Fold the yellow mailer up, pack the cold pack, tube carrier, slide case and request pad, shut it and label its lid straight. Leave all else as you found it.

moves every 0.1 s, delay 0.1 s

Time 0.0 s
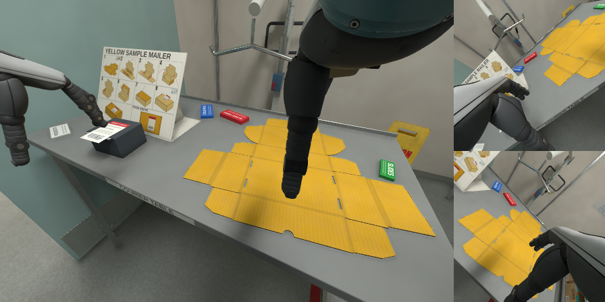C536 R518530293500600500536500593096t515488623i521606624m504606625e579490249 L435538313500600500464501407096t515512623i521394624m504394625e373538279 E521536

hold
R500498500 L500499500
R500495499e500498502 L500495499e500495499
R499490498e500496502 L499490499e499490498
R499485498e499491501 L499485499e499485496
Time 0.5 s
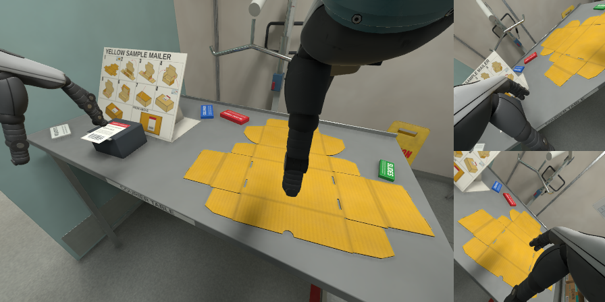C536 R519530293500600500536500593096t515488623i521606624m504606625e580491250 L435538313500600501464501407096t515512623i521394624m504394625e373538280 E521536

R499481499e498487499 L500481499501500500500e499481497
R500477500501500500500e498484497 L500477499e500478499
R500474499e497483496 L500474499e502478502
R500477500e498483496 L500476500e502479502
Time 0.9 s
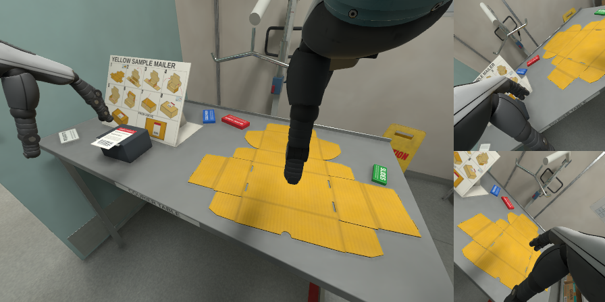C536 R520528297500600501536499593096t515488623i521606624m504606625e580493253 L437536317501600501464501407096t515512623i521394624m504394625e375537284 E521536

R500479500e497482496 L500478500e501479500
R500479500e498482496 L500479500e500479497
R500478500e498482496 L500479500e500479497
R500479500e497481495 L500479500e500479498
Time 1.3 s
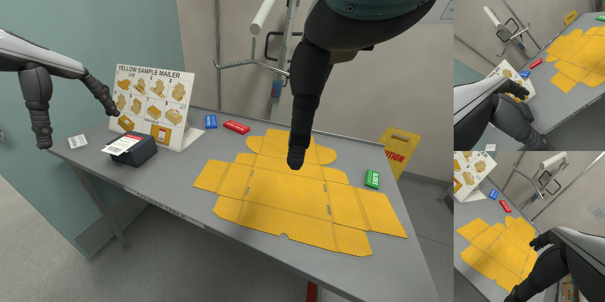C536 R522528301500600501536499593096t515488623i521606624m504606625e581495256 L438536321500600501464501407096t515512623i521394624m504394625e377537287 E521536

R500480500e498482495 L500480500e500480498
R500481500e498483496 L500480500e500481498
R500481500e498483496 L500481500e500481499
R500481500e498482496 L500481500e501482499
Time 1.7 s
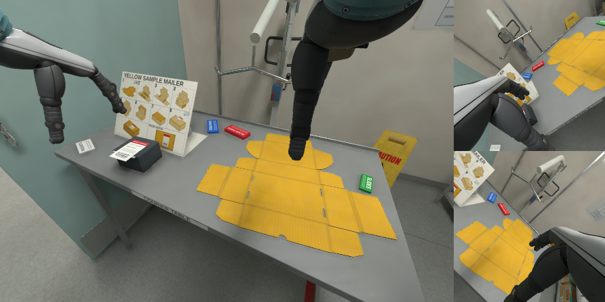C536 R523529305500600501536499593096t515488623i521606624m504606625e582496257 L440536325500600501464501407096t515512623i521394624m504394625e378538290 E521536

R500479500e498481496 L500479500e501480499
R500479501e498480496 L500479500e500479498
R500479501e498480496 L501479500e500478497
R500479500e498480496 L500478501e501478498
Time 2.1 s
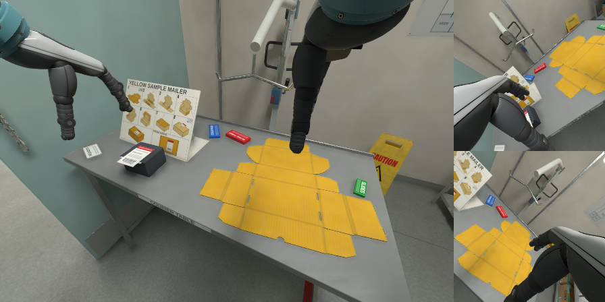C536 R524529309500600501536499593096t515488623i521606624m504606625e582497259 L441537328500600501464501407096t515512623i521394624m504394625e380539294 E521536

R501478500e498480496 L500477501e501479499
R501478500e498480496 L500478500e501479499
R500479501e498480496 L501479500e501480499
R500478501e497480496 L500478500e502480500
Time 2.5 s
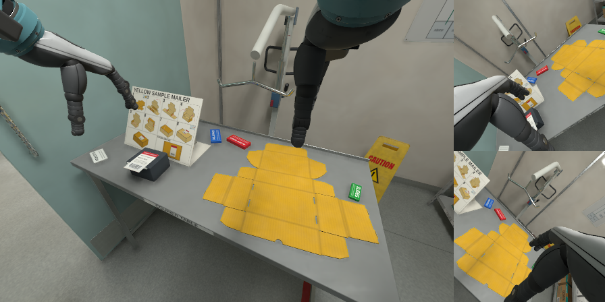C536 R526529312500600501536499593096t515488623i521606624m504606625e583498261 L443537332500600501464501407096t515512623i521394624m504394625e382539296 E521536

R500480500e498482497 L500481500e501482500
R500481500e498482498 L500481501e501482500
R500480501e498481498 L501480501e502480500
R501478501e498480497 L500478500e502479500
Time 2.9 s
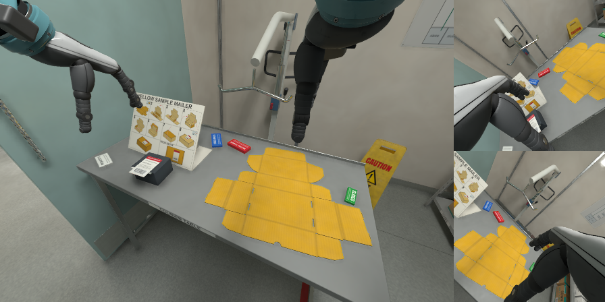C536 R527530315500600501536499593096t515488623i521606624m504606625e583499262 L444537335501600501464501407096t515512623i521394624m504394625e384540299 E521536

R501480500499500500500e498481498 L500480500499500500500e502481500
R501482500e499482498 L500482501e501482499
R500485501e500483499 L500486501e499483497
R500490501e500488500 L500489501e499487497
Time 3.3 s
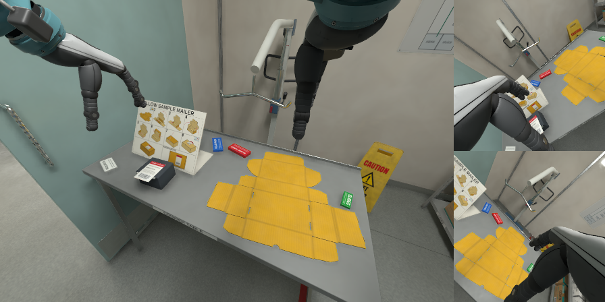C536 R528531317500600500536500593096t515488623i521606624m504606625e583501264 L445539337501600500464500407096t515512623i521394624m504394625e385541301 E521536

R500494501e500494500
hold
hold
hold
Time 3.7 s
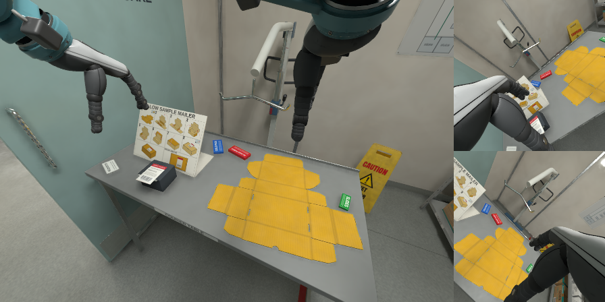C536 R528532318500600500536500593096t515488623i521606624m504606625e584501264 L445540338500600500464500407096t515512623i521394624m504394625e385541301 E521536

hold
hold
R500500500 E499501
E484512
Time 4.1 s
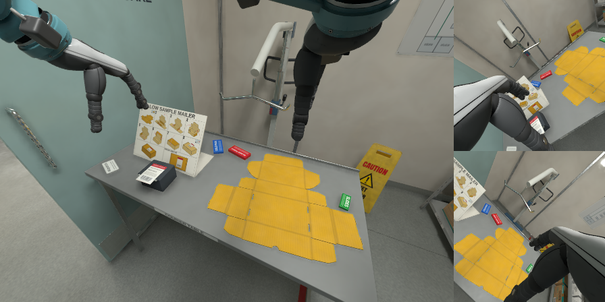C536 R528532318500600500536500593096t515488623i521606624m504606625e583501264 L445540338501600500464501407096t515512623i521394624m504394625e385541301 E521536

E457532
E431552
E421559
E434550
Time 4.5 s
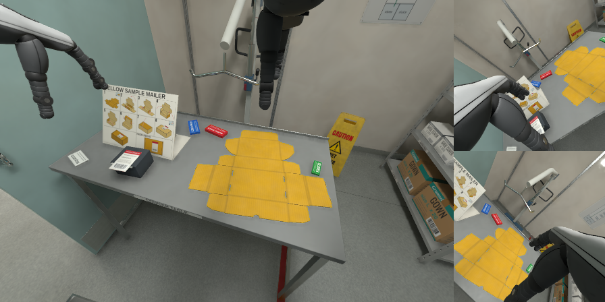C546 R507528324500600500514500599096t515488623i521606624m504606625e573498284 L421536324500600501487501401096t515512623i521394624m504394625e372538274 E508546

hold
hold
hold
hold
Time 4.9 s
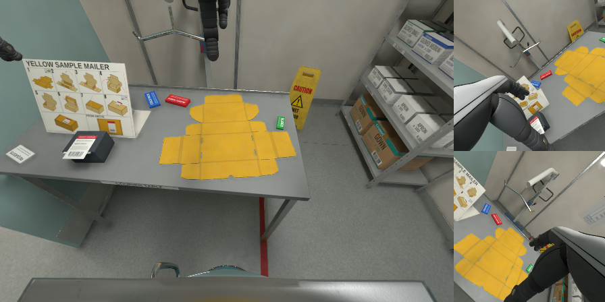C552 R494526325500600500500500600096t515488623i521606624m504606625e566496295 L410534314500600501500501400096t515512623i521394624m504394625e367536258 E500552

hold
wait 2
B503500501
B514500502
B530500504
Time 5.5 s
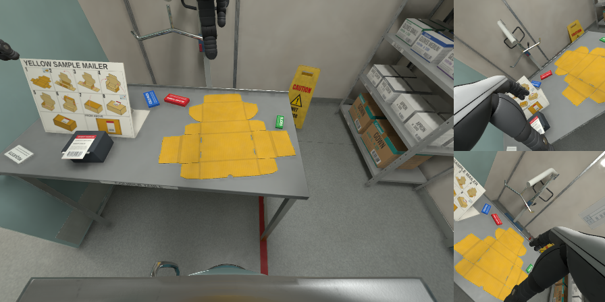C552 R494526325500600500500500600096t515488623i521606624m504606625e565496296 L410534314500600501500501400096t515512623i521394624m504394625e367536259 E500552

L500501505 B544500507
B552500508
B553500508
B547500508
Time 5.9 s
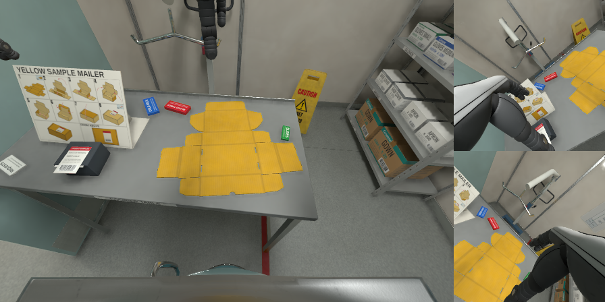C552 R494527325500600500500500600096t515488623i521606624m504606625e565496294 L410534313500600500500500400096t515512623i521394624m504394625e367536257 E500552

B537500506
B522500504
hold
hold
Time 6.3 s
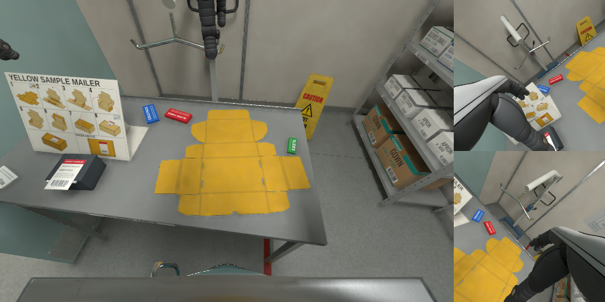C552 R494527325500600500500500600096t515488623i521606624m504606625e565496294 L410534313500600500500500400096t515512623i521394624m504394625e367536256 E500552

hold
hold
hold
hold
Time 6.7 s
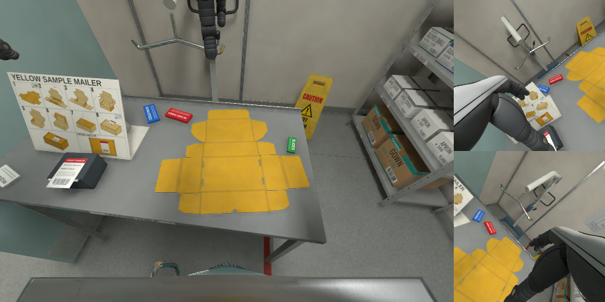C552 R494526325500600500500500600096t515488623i521606624m504606625e565496295 L410534313500600501500501400096t515512623i521394624m504394625e367536257 E500552

hold
R509516505488504507500t500501501i500499501m500498500e515507503 L509511507499509501500t500499500i500501500m500502500
R517533512476508514500t500507501i500493501m500493500e528522510 L519523516498517501500t500493501i500507501m500507500
R522542515471511518500t500512501i500488501m500488500 L525529520497521501500t500489501i500512501m500512500
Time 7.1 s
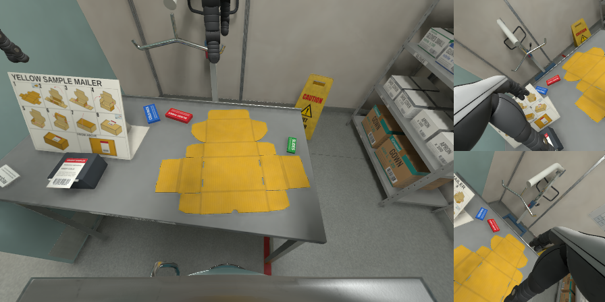C552 R497533327490598484505517598096t515490624i521603625m504604625e571500297 L413539317499600499488499401096t515510624i521397625m504396625e368538259 E500552

R522542512471511518500t500515501i500486501m500488500 L525529518498521500500t500485501i500514501m500512500
R520541507471512518500t500513500i500488500m500488500 L523530514499520499500t500487500i500512500m500512500
R519541504471513518500t500512500i500489500m500488500 L522530512499519498500t500488500i500511500m500512500
R520541503471513517500t500513500i500490500m500488500 L522531512499519498500t500487500i500511500m500512500
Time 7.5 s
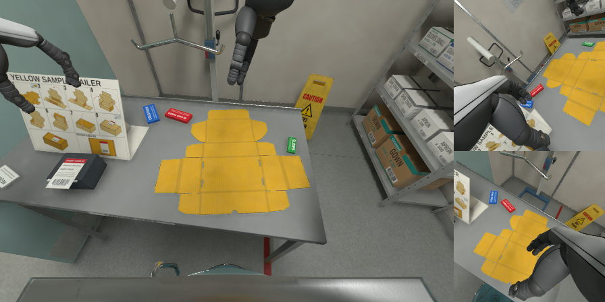C552 R504550329460577450511558581065t515507624i521586626m504588625e585519302 L423551323499600497460497409065t515493624i521414626m504412625e369543263 E500552

R520541503472514517500t500513500i500489500m500488500 L523532511500518497500t500487500i500511500m500512500
R519541500472515516500t500511500i500488500m500488500 L523532508501517496500t500489500i500512500m500512500
R519540497472516516500t500509500i500488500m500488500 L522531506502516495500t500491500i500512500m500512500
R519539496472517516500t500509500i500487500m500488500 L521532505502515494500t500491500i500512500m500512500
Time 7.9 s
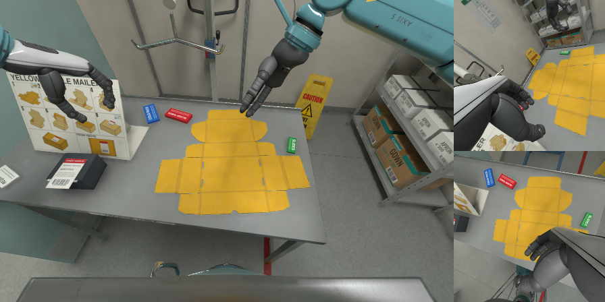C552 R512565329433539437507588548036t515521624i521572626m504573625e597538299 L433565327503600497438500422037t515479624i521428626m504427625e370549265 E500552

R520538496472518515500t500509500i500494500m500495500 L520533504502514494500t500491500i500506500m500505500
R520538495473518514500t500503500i500495500m500495500 L520532503503513494500t500497500i500505500m500505500
R519537494473519514500t500504500m500497500 L519531501503512493500t500496500m500503500
R519536493473520513500t500502499i500496499m500498499 L518531499503511492500t500498499i500504499m500502499
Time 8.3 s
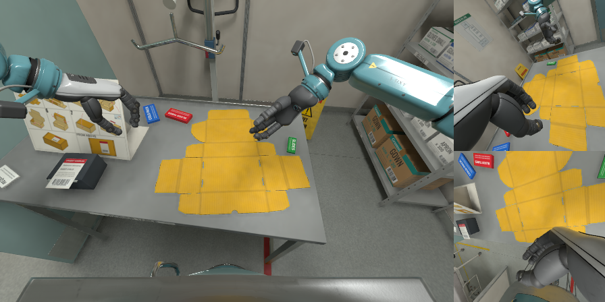C552 R519580327413499451493599509022t515528625i521564626m504565626e607555290 L442578328512599499424509436022t515473625i521436626m504435626e371556264 E500552

R519535493473521513500t501509498i500494498m500497499 L517532498504510492500t501491498i500506498m500503499
R518535492474522512500t500501500i500499500m500499500 L516532498504508493500t500499500i500501500m500501500
R518534491474522511500t500504499i500498499m500498500 L515532497504507493500t500495499i500502499m500502500
R517532490474523511500t499497501i500503501m500500501 L514531495505506493500t500492498i500504499m500503499
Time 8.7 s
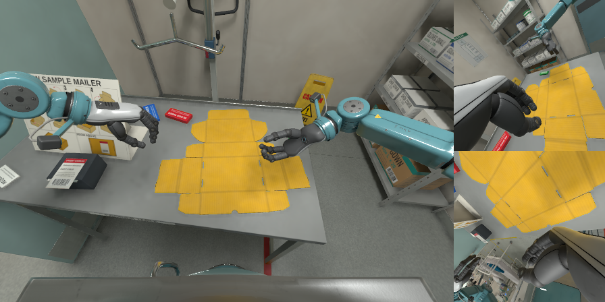C552 R526593325406469487473593476014t516532624i521560625m504563625e616566276 L449592327523597502418521447014t516468624i521440625m504437625e372563261 E500552

R516532491473523511500 L513531494505505492500t499502501i500497501m500500501e500511489
R514531491473524510500i500503501m500501500 L512531493505503493500
R512529491474524510500 L509531492505502494500i500495501m500498501
R509527491474524510500 L508531491505501494500
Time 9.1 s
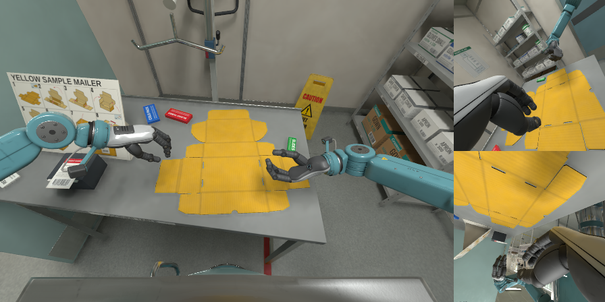C552 R533606323415459534447573457017t515530624i521563626m504563625e621573262 L454605325533594508418533453017t515469624i521437626m504437626e372568257 E500552

R506525492474525510500 L506531490505500494500
R503522494474526510500 L505531489506498495500
R501519495474526510500e502511474 L503531487506497496500
R499515496474526511500e499514474 L501532485505497497500
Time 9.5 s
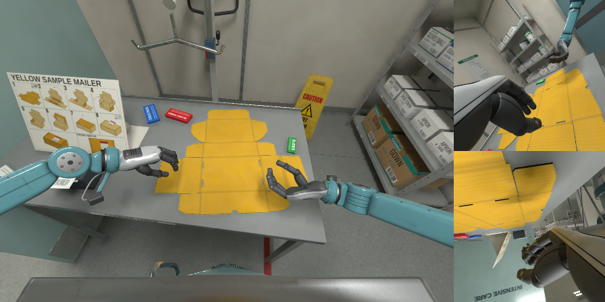C552 R536616322442469575422546458018t515530624i521563626m504564625e622578251 L457618321540590516422543455018t515470625i521437625m504437626e373573250 E500552

R497511498473526512500 L499532485504496498500
R496507500473526513500 L497532484504495499500
R496504501472526514500 L496530483504494500500
R498503502471524515500 L497520488
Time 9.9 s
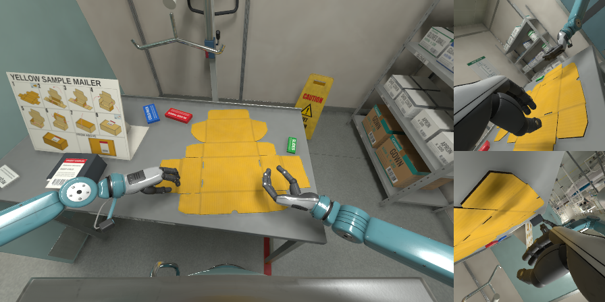C552 R535620323478497598404517479018t515530624i521563626m504564625e617588235 L456631314540588525426547452018t515470625i521437625m504437626e373577242 E500552

R500501502470523515500
R503501502469521515500 L499501500500500501500
R506504500467518516500
R506508497466512517500
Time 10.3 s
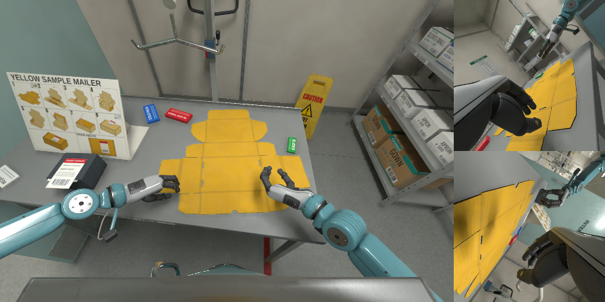C552 R537622323503539592401491507018t515530624i521563626m504564625e593605216 L456633313539588526426547452018t515470625i521437625m504437626e373577241 E500552

R505511495465508518500
R505514493466503519500
R508516492466500520500
R515516492467498521500e523492522
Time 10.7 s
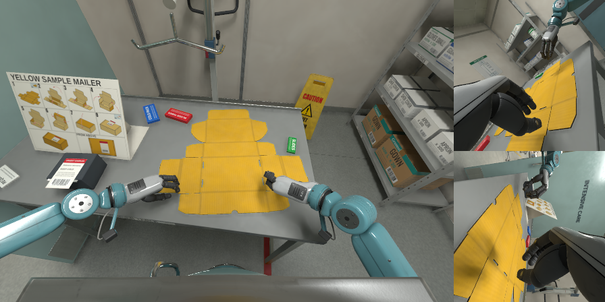C552 R539630319491578562407471523018t515530624i521563626m504564625e592607221 L456633313539588526426547452018t515470625i521437625m504437626e373577241 E500552

R523513494469498522500e522491520
R534507498472500523500e521490517
R540501502475503522500
R528497503485503515500
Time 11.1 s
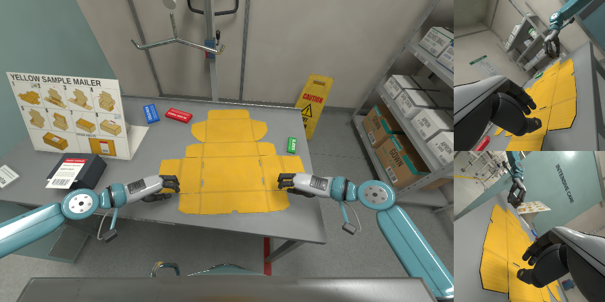C552 R551633316463589526419455538018t515530624i521563626m504564625e601603228 L456633313539588526426547452018t515470625i521437625m504437626e373577241 E500552

R510498502494501506500
L500500500
hold
hold
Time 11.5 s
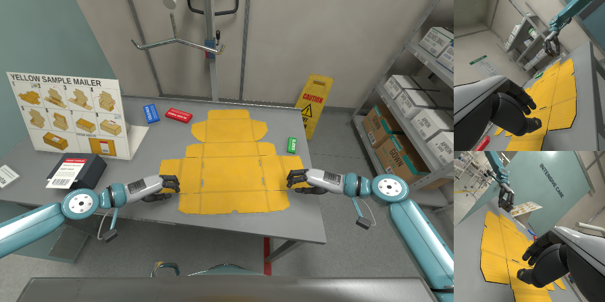C552 R554633317458588522422453541018t515530624i521563626m504564625e602602229 L456633313539588526426547452018t515470625i521437625m504437626e373577241 E500552

hold
Le505510491
Le511519484
L501500500e514523481
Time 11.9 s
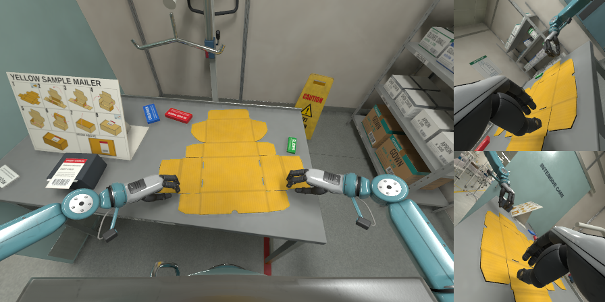C552 R553633317459588522422453541018t515530624i521563626m504564625e602602229 L456633313539588525426547452018t515470625i521437625m504437626e375581238 E500552

Le516523481
L500500500e520525481
Le523526481
Le527526482
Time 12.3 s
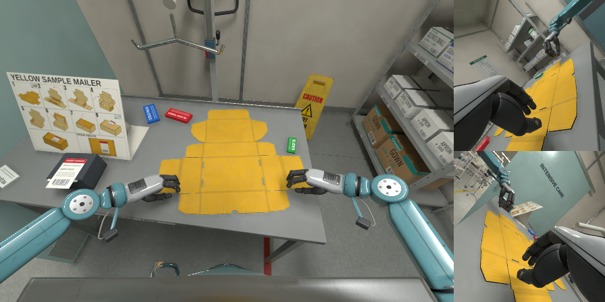C552 R553633317459588522422453541018t515530624i521563626m504564625e602602229 L456633313539588525426547452018t515470625i521437625m504437626e384591230 E500552

Le530526483
Le527521487
hold
hold
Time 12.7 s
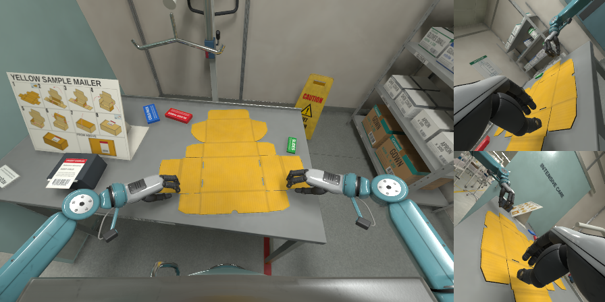C552 R553633317459588522422453541018t515530624i521563626m504564625e601602229 L456633313539588526426547452018t515470625i521437625m504437626e393600225 E500552

R500502500 L500502500
R500513499 L501512500
R499523499 L503523500
R498525499 L503525500
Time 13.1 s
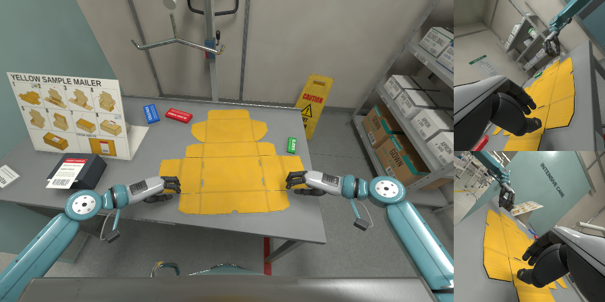C552 R553638317458588522422453541018t515530624i521563626m504564625e600603229 L456638313539589525426547452018t515470625i521437625m504437626e395601225 E500552

R498522499 L503521500
R498516499 L502516500
R498511500 L502511500
hold
